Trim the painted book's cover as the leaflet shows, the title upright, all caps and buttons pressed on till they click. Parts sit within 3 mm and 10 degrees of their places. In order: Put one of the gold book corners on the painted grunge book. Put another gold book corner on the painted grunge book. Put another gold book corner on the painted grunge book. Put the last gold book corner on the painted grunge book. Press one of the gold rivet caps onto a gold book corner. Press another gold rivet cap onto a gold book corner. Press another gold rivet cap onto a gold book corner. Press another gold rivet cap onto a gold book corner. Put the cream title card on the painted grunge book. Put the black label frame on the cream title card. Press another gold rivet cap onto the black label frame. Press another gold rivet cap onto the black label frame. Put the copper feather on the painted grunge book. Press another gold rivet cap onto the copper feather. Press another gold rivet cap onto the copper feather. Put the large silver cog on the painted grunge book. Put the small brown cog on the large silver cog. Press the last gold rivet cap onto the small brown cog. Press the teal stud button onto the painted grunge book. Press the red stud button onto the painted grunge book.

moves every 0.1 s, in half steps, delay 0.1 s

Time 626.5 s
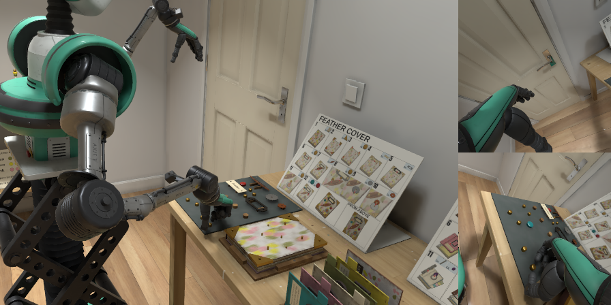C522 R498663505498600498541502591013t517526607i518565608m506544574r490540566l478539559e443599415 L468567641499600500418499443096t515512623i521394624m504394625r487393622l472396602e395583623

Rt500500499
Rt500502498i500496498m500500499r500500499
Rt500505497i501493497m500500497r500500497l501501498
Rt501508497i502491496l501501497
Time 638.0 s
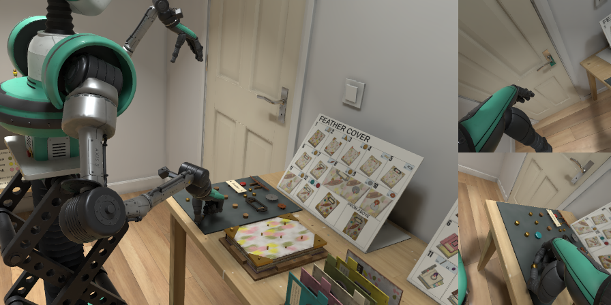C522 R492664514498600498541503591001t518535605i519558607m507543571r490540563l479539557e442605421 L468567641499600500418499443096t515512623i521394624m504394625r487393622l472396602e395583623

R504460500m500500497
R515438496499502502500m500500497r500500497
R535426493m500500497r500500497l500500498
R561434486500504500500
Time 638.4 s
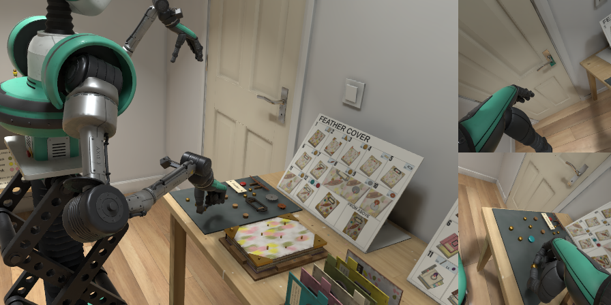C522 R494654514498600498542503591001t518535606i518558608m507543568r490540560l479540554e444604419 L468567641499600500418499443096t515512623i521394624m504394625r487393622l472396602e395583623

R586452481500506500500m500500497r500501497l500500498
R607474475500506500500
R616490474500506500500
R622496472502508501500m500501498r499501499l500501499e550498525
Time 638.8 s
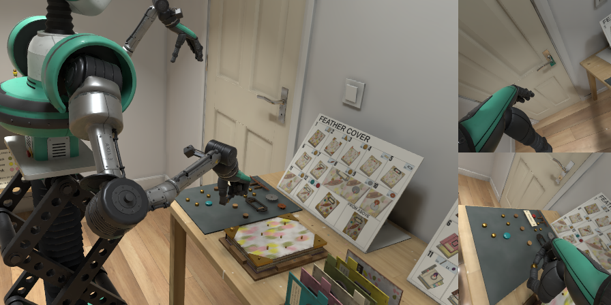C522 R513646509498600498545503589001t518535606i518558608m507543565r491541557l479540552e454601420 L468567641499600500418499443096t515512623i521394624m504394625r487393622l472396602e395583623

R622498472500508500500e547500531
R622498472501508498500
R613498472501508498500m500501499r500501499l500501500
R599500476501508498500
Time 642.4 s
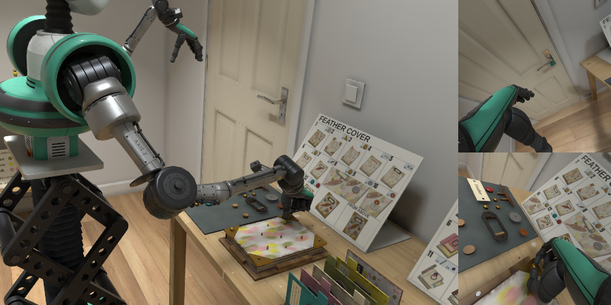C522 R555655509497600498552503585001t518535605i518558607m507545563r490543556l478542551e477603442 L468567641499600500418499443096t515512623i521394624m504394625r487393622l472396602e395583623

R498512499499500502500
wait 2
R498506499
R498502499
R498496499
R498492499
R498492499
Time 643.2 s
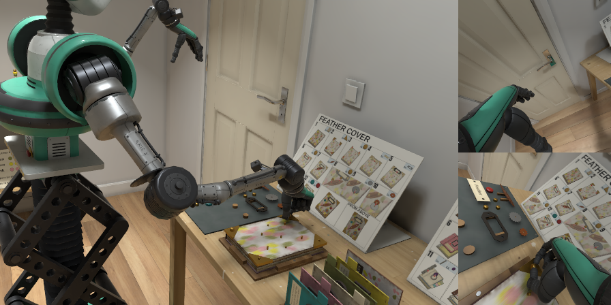C522 R555655509497600497552504585001t518535606i518558608m507545563r490543556l478542551e477603442 L469567641499600500418499443096t515512623i521394624m504394625r487393622l472396602e395583623

hold
hold
R500494500
Rt502511494i503487492
R500498500t501504498i501495498
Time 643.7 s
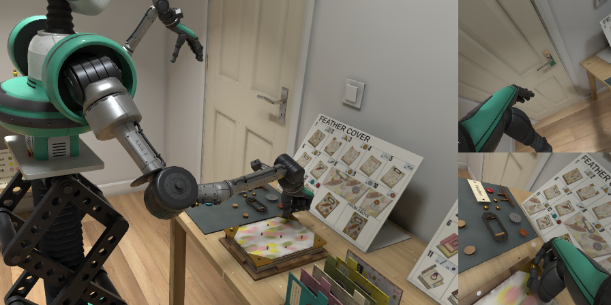C522 R555654509497600497552504585001t518535606i518558608m507545563r490543556l478542551e477603442 L469567641499600500418499443096t515512623i521394624m504394625r487393622l472396602e395583623

R500500500t500499500i500501500
Ri500502500
Rt500498500i500503500
R498496499t500497500i500503500
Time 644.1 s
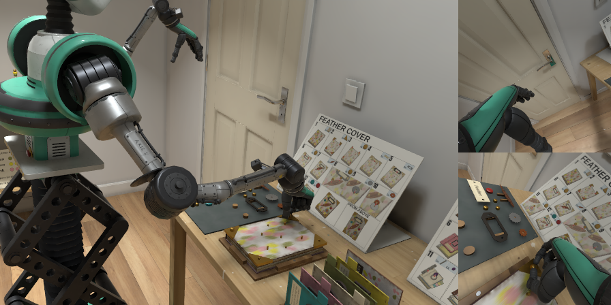C522 R555654509497600498552504585003t518534606i518559609m507545563r490543556l478542551e477603442 L468567641499600500418499443096t515512623i521394624m504394625r487393622l472396602e395583623

R499492497m500500501r500500501
R499486497t500499500m500499505r500498503l500499504
R499484497i500501499m500498507r500498506l500499503
R500488500m500498508r500499504l501498506
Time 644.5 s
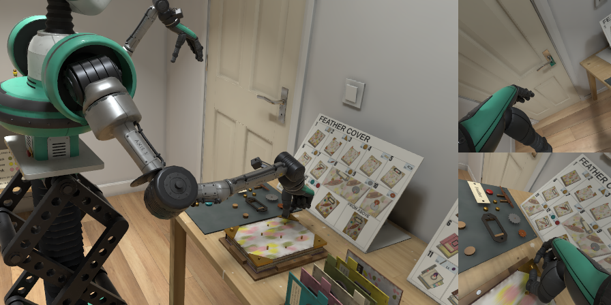C522 R555652509497600498552504585006t518532606i518562608m507544567r490541559l478541554e477602441 L468567641499600500418499443096t515512623i521394624m504394625r487393622l472396602e395583623

R500494500m499500506r500500503
Rm499500504r500500502l500500503
Rr500500502l500500502
Rt500503500i500497500m500500502r500500504l500500502
Rt499505500i500495500
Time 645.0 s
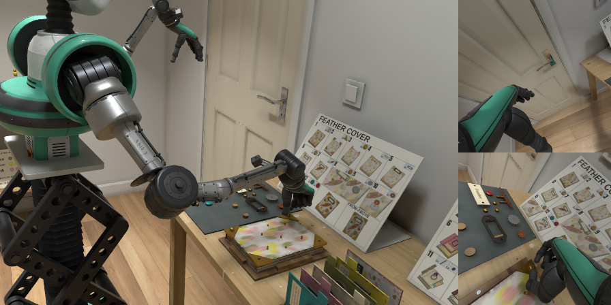C522 R555651509497600498552504585005t518532606i518562608m506543573r490541563l478540558e477602441 L468567641499600500418499443096t515512623i521394624m504394625r487393622l472396602e395583623

hold
R500500500t500503500i501495500
Ri500495500
Ri500495500
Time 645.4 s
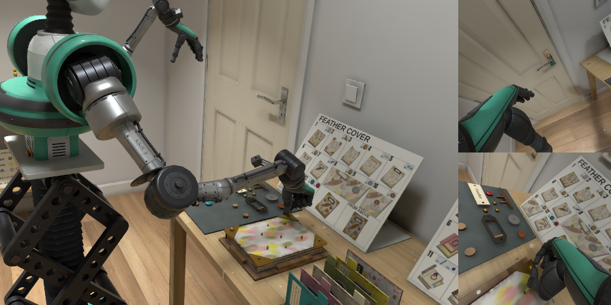C522 R555651509497600498552504585000t517537606i519557608m506543574r490541566l479539559e477602441 L468567641499600500418499443096t515512623i521394624m504394625r487393622l472396602e395583623

R500500500t500501500i500495500
Rt500502500
Rt500504500
R500500500t500504500
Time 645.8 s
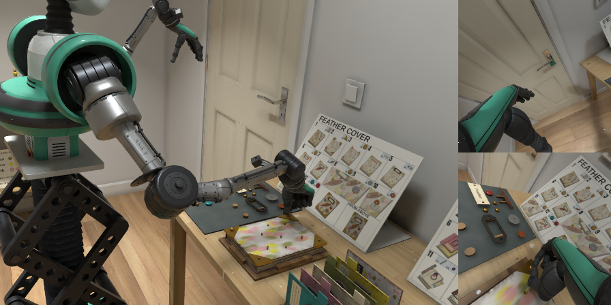C522 R555652509497600498552504585000t518538607i519552608m506543574r490541566l479539559e477602441 L468567641499600500418499443096t515512623i521394624m504394625r487393622l472396602e395583623

R500502500t500502499i500499499
Rt500502498i501496498m500500499r500500499l500500499
R498504499m500500497r500500497l500500498
R498508499l500500497
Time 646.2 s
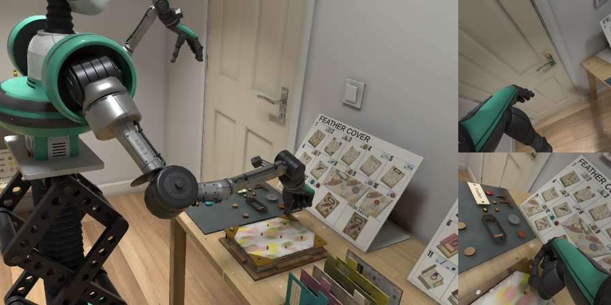C522 R555652509497600498552504585000t517540606i519552608m506543574r490541566l478539559e477602441 L468567641499600500418499443096t515512623i521394624m504394625r487393622l472396602e395583623

R500512500m500500497r500500497
R500514500m500500497r500500497l501501498
R499518497r500501498
R499518497t501508496i501494496
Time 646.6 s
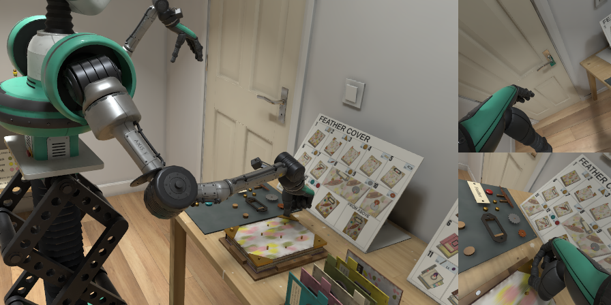C522 R555653509497600498552503585000t517539606i520550607m506543570r490541562l478540556e477602441 L468567641499600500418499443096t515512623i521394624m504394625r487393622l472396602e395583623

Rt502514493i502488493m500501498r500501498l500500498
Rt503517491i503486491m500500497r500500497
Rm500500497l500500498
Rm500500498
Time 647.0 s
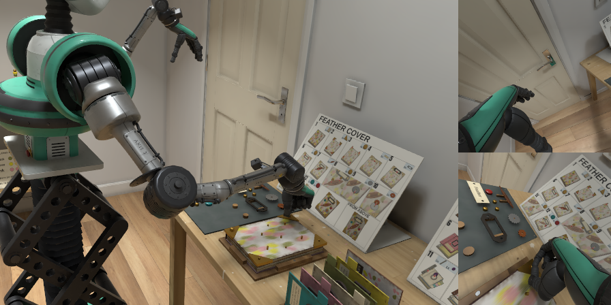C522 R555653509497600498552503585000t517540605i520550606m506544567r490541559l479540554e477602442 L468567641499600500418499443096t515512623i521394624m504394625r487393622l472396602e395583623

R499508497t502510494i502493495m500500501r499500501l501500500
R499498497t501499499i500505500m500500505l501498503
R499488497t500490501i498513501m500500504r500499506l500499506
R498480499t500489502i498514502m500500503l500499505
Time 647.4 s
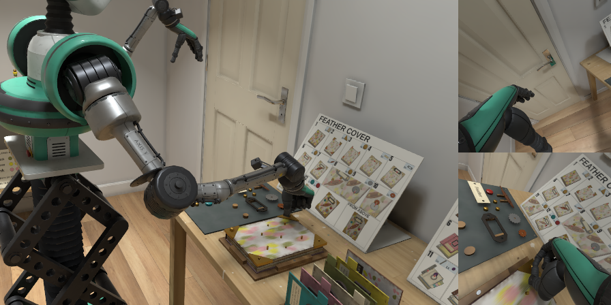C522 R555653509497600498552504585000t518539605i519554606m506544570r490541561l479539556e477602441 L469567641499600500418499443096t515512623i521394624m504394625r487393622l472396602e395583623

R495480502m500500502r500500504
R487488504t500496501m500500502r500500502
R470496512500504500500t500499500i500501500m500500502r500500502l500500501
R448500519500506500500m500500502
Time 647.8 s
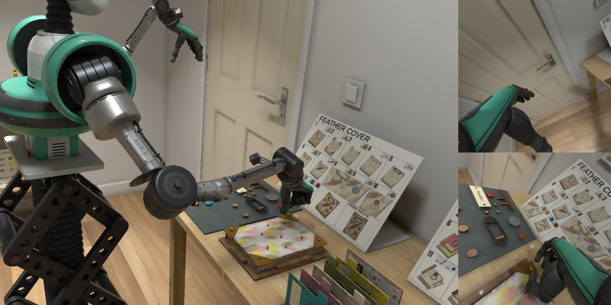C522 R552650510497600498553504585009t517529607i518565608m506544572r490540565l479539559e476602439 L468567641499600500418499443096t515512623i521394624m504394625r487393622l472396602e395583623

R419500528500508500500m500500502
R397500535500510500500m500500502
R386500539502512501500
R384500540502512501500
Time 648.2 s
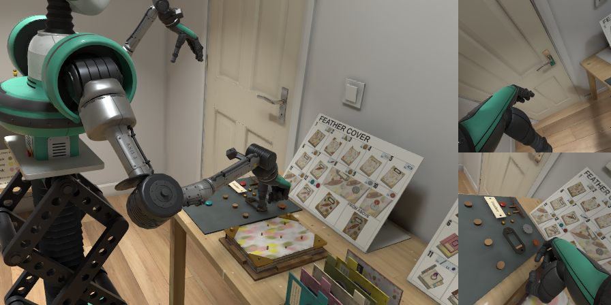C522 R533650517498600498559503580009t517529607i518565608m506543574r490540566l478539560e467605433 L468567641499600500418499443096t515512623i521394624m504394625r487393622l472396602e395583623

R383502542500512500500
R383502542500512500500e445534503
R383502542500512500500
R384502540500512500500
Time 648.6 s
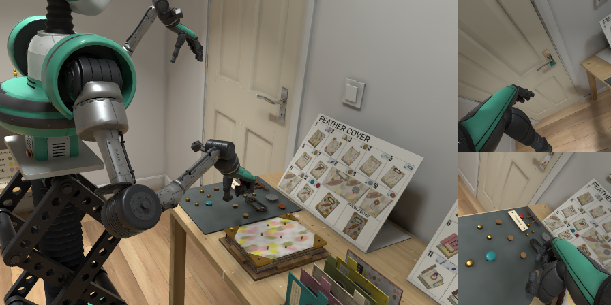C522 R509650526498600499566502575009t517529607i518565608m506543574r490540566l478539560e455612433 L468567641499600500418499443096t515512623i521394624m504394625r487393622l472396602e395583623

R394506536500512500500
R408516532499510502500
R430532523499508502500
R453540517
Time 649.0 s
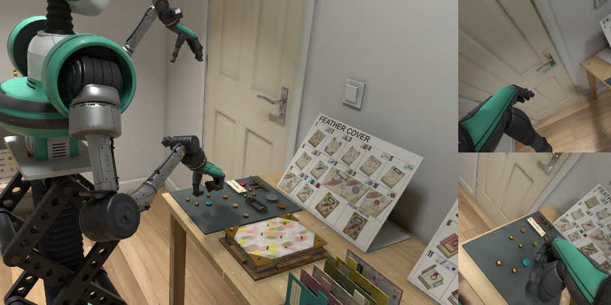C522 R490653533498600499572502569009t517529607i518565608m506543574r490540566l478539560e444617437 L468567641499600500418499443096t515512623i521394624m504394625r487393622l472396602e395583623

R476536508500502500500
R492522503
R498512499
hold
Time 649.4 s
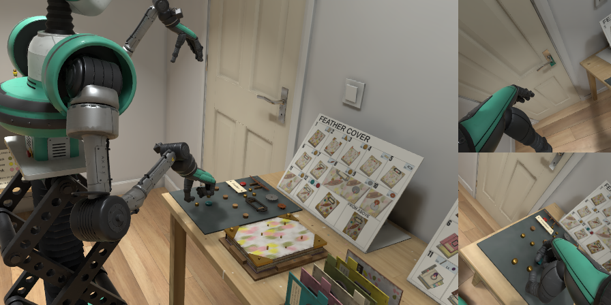C522 R487659534498600499573502569009t517529607i518565608m506543574r490540566l478539560e441617437 L468567641499600500418499443096t515512623i521394624m504394625r487393622l472396602e395583623

hold
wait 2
R502502501499500502500
R503504499
R503510499
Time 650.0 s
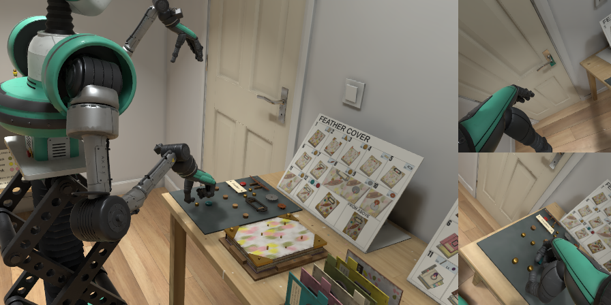C522 R487659534498600499573503569009t517529607i518565608m506543574r490540566l478539560e441618437 L468567641499600500418499443096t515512623i521394624m504394625r487393622l472396602e395583623

R500516500
R498518499
R498516499
R500512500
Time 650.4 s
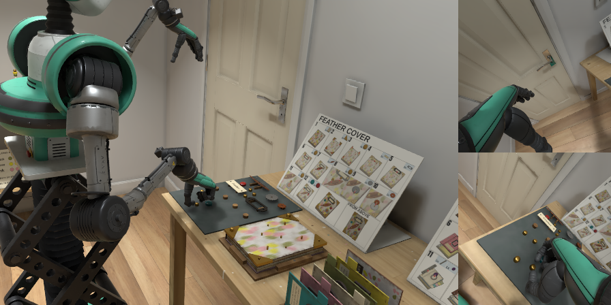C522 R487662534497600498573503569009t517529607i518565608m506543574r490540566l478539560e441618437 L468567641499600500418499443096t515512623i521394624m504394625r487393622l472396602e395583623

R500508500
R500504500
hold
hold
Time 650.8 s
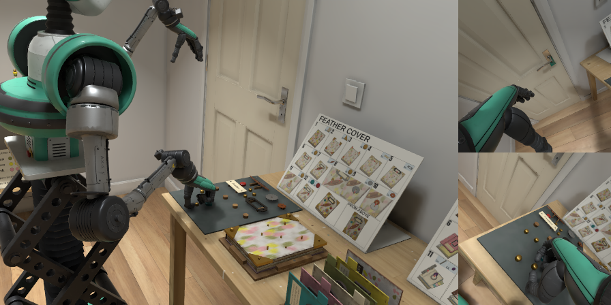C522 R487664534498600499573503569009t517529607i518565608m506543574r490540566l478539560e440618437 L468567641499600500418499443096t515512623i521394624m504394625r487393622l472396602e395583623

Rt500505500i500495500
hold
hold
Ri501495500
Rt500501500i501495500
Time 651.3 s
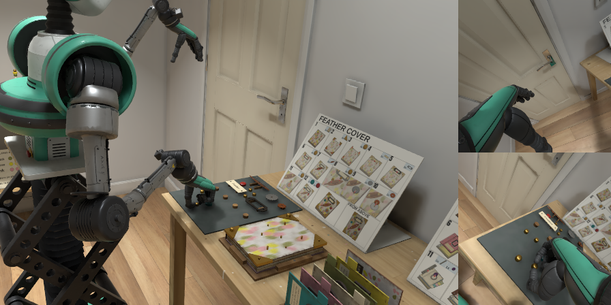C522 R487664534498600499573503569002t517534607i518560608m506543574r490540566l478539560e440618437 L468567641499600500418499443096t515512623i521394624m504394625r487393622l472396602e395583623

Rt500498500i500499500
Rt501504497i501495497m500500499r500500498l500500499
Rt502511493i502490493m500500497r500500497l501500497
Rt502516491i503486491
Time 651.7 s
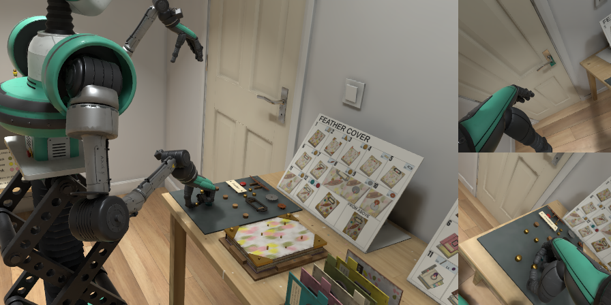C522 R487664534498600498573503569001t518534606i519558607m506543573r490540565l478539559e440618437 L468567641499600500418499443096t515512623i521394624m504394625r487393622l472396602e395583623

Rt502514492m500500497r500500497l501501497
R500492500t502516492i503484491m500500497r500500497l501501497
R500482500m500500497
R505462498m500500497r500500497l500500498
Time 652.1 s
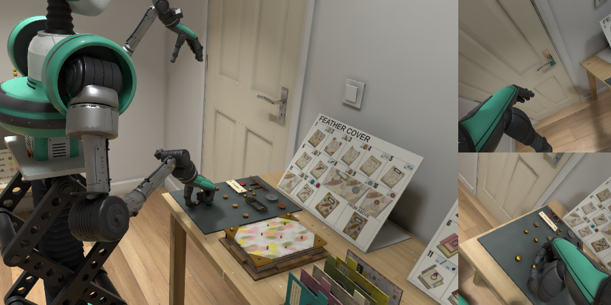C522 R487662534498600499573503569001t518535606i518557608m507544569r490540561l479540555e441618437 L468567641499600500418499443096t515512623i521394624m504394625r487393622l472396602e395583623

R514438494t501516491i503484490m500500497r500500497l500500498
R531428482
R553434471i503484489m500500497r500501497l500501498
R574452459
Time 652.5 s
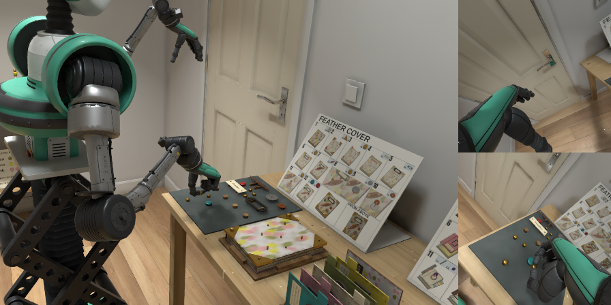C522 R493649530498600499573503569000t518535606i519557609m507544566r491540558l479540553e446616436 L468567641499600500418499443096t515512623i521394624m504394625r487393622l472396602e395583623

R593472448
R603490442m500501498r499501499l500501499
R608496440
R608498440
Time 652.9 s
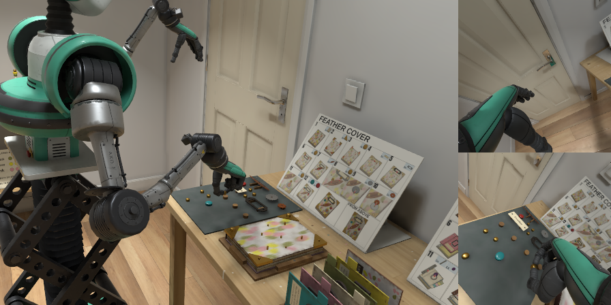C522 R513646519497600499573503569001t518535606i519557609m507544563r490542556l478541551e454610430 L468567641499600500418499443096t515512623i521394624m504394625r487393622l472396602e395583623

R608498440m500501499r500502499
R607498439
R607498439499502497500
R608498440
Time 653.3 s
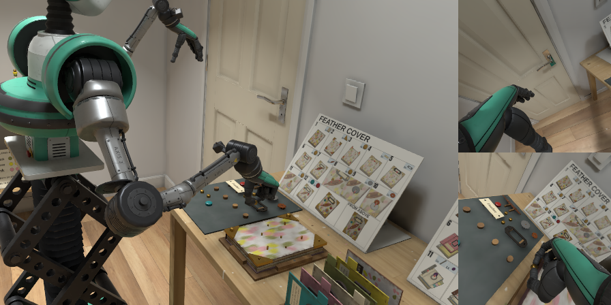C522 R536646506497600498573503569001t518535606i519557609m507545563r490543556l478542551e462605428 L468567641499600500418499443096t515512623i521394624m504394625r487393622l472396602e395583623

R608498440
R607498439501500498500
R606500441
R599498445
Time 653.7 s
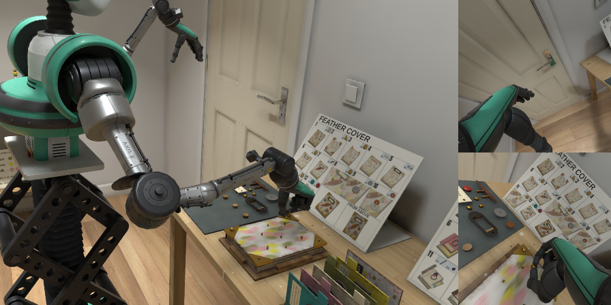C522 R555646495497600499573503569001t518535606i519557609m507545562r490543556l478542551e469601430 L468567641499600500418499443096t515512623i521394624m504394625r487393622l472396602e395583623

R588498450
R566502462
R544506475
R522512487
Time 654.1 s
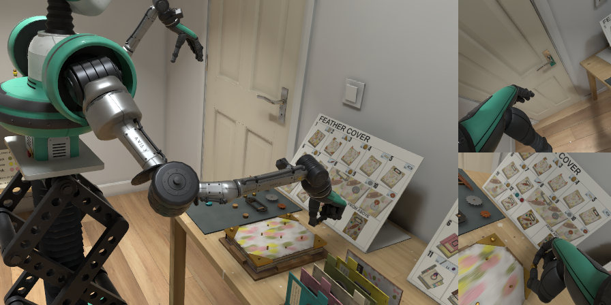C522 R572646485497600499572503569001t518535606i519557609m507545562r490543556l478542551e480597437 L469567641499600500418499443096t515512623i521394624m504394625r487393622l472396602e395583623

R507516495
R501514498
hold
hold
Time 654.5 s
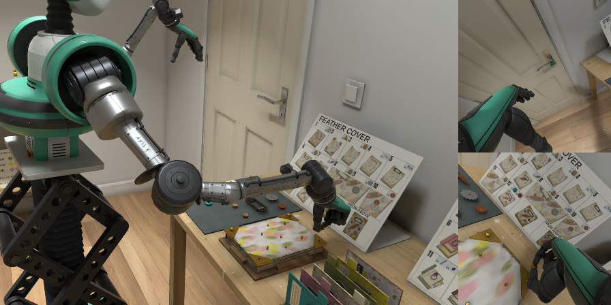C522 R573649484497600499572503569001t518535606i519557609m507545562r490543556l478542551e480598438 L468567641499600500418499443096t515512623i521394624m504394625r487393622l472396602e395583623

hold
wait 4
R497498496
R494498490t503516491i503484488
R490502484
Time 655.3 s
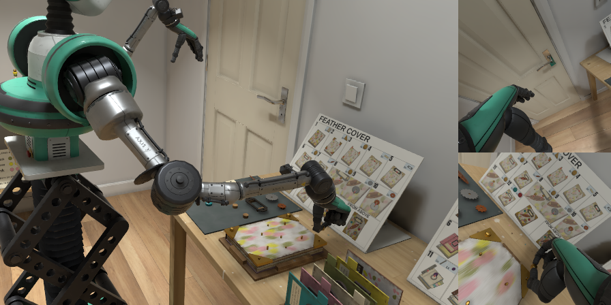C522 R573649484498600499573503569001t518535606i519557609m507545562r490543556l478542551e480598438 L468567641499600500418499443096t515512623i521394624m504394625r487393622l472396602e395583623

R488506480
R491512482
R495516488497502501500
R498518495
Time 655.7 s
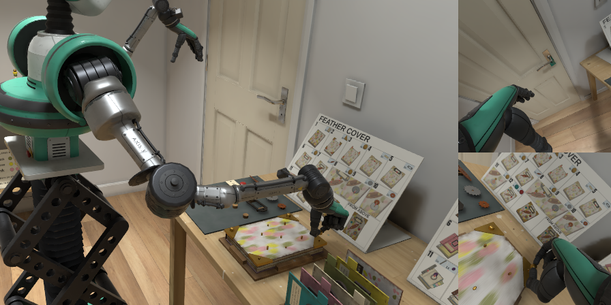C522 R571651480497600498573503568001t519535606i518557608m507545562r490543556l478542551e477598435 L468567641499600500418499443096t515512623i521394624m504394625r487393622l472396602e395583623

R498516499500500500500
R500510500
R500508500
R500508500
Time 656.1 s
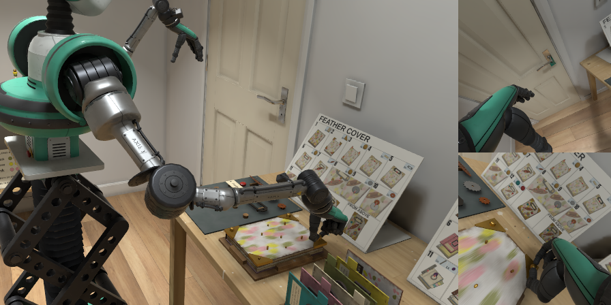C522 R571654480497600498573503568001t519535606i518557608m507545562r490543556l478542551e477599436 L468567641499600500418499443096t515512623i521394624m504394625r487393622l472396602e395583623

R500508500
R500508500
R498510499
R497510501
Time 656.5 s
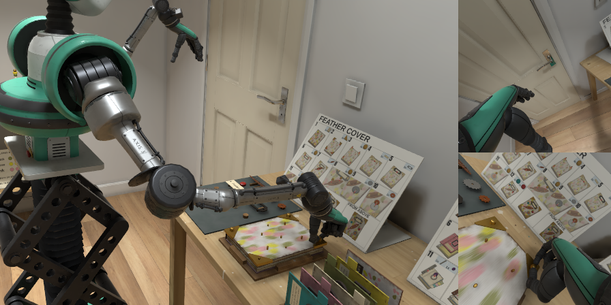C522 R571655480498600498573503568001t519534606i518557608m507545562r490543556l478542551e477599436 L468567641499600500418499443096t515512623i521394624m504394625r487393622l472396602e395583623

hold
hold
hold
R497504501t501516492
R497498501
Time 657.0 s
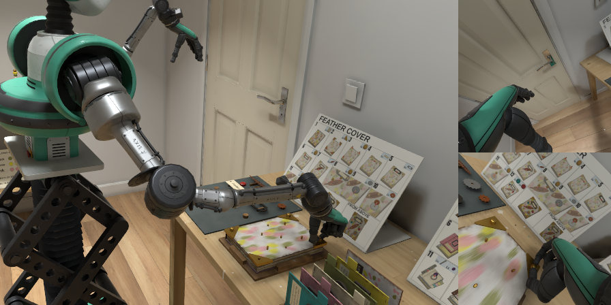C522 R571655480498600499573503568001t519535606i518557608m507545562r490543556l478542551e477599436 L468567641499600500418499443096t515512623i521394624m504394625r487393622l472396602e395583623

R497492501
R497488501
hold
hold
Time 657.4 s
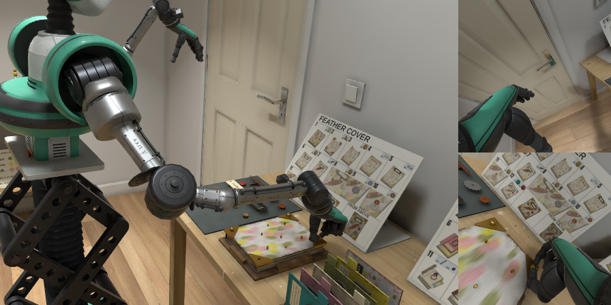C522 R571654480497600498573503568001t519534607i518557608m507545562r490543556l478542551e477599436 L469567641499600500418499443096t515512623i521394624m504394625r487393622l472396602e395583623

hold
hold
R501498498
R500496500
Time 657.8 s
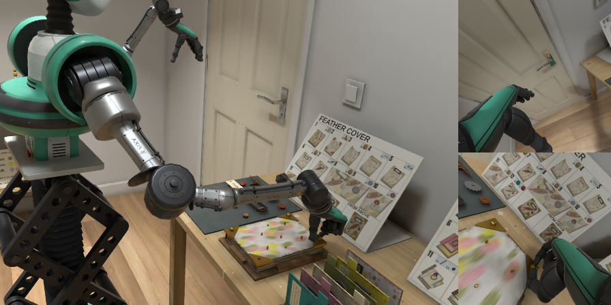C522 R571653480497600498573503568001t519534607i518557608m507545562r490543556l478542551e477599435 L468567641499600500418499443096t515512623i521394624m504394625r487393622l472396602e395583623

R500494500
R500494500
R500496500
hold
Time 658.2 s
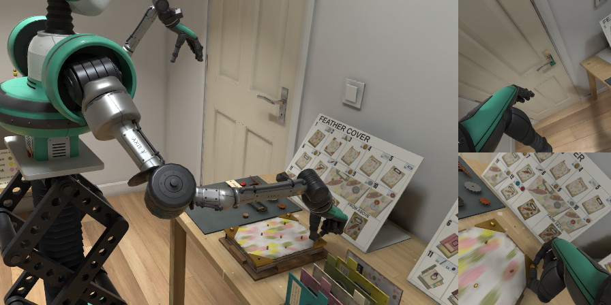C522 R571653480497600498573503568001t519534607i518557608m507545562r490543556l478542551e477598435 L468567641499600500418499443096t515512623i521394624m504394625r487393622l472396602e395583623

hold
R500496500
R500492500
R500490500
R500492500
hold
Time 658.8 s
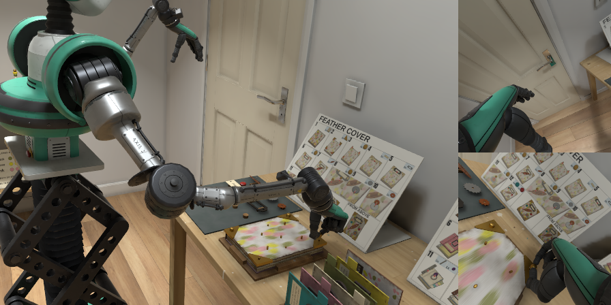C522 R571651480498600498573503568001t519534607i518557608m507545562r490543556l478542551e477598435 L468567641499600500418499443096t515512623i521394624m504394625r487393622l472396602e395583623

Rt500516491
hold
hold
hold
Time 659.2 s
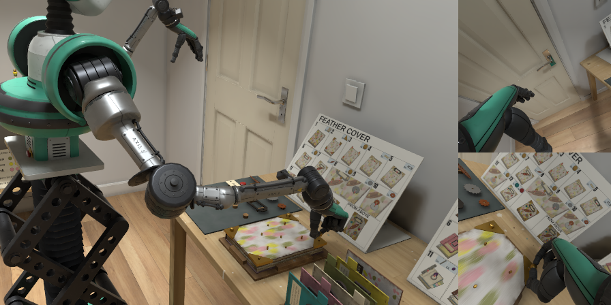C522 R571651480497600498573503568001t518535607i518557608m507545562r490543556l478542551e477598435 L468567641499600500418499443096t515512623i521394624m504394625r487393622l472396602e395583623

hold
hold
R498502499
R498506499
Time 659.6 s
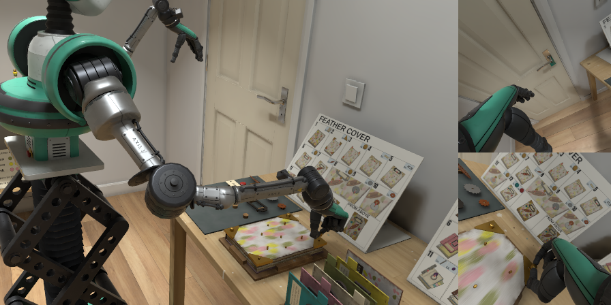C522 R571651480497600498573503568001t518535607i518557608m507545562r490543556l478542551e477598435 L468567641499600500418499443096t515512623i521394624m504394625r487393622l472396602e395583623

R498510499
R500514500
R500514500
R500510500
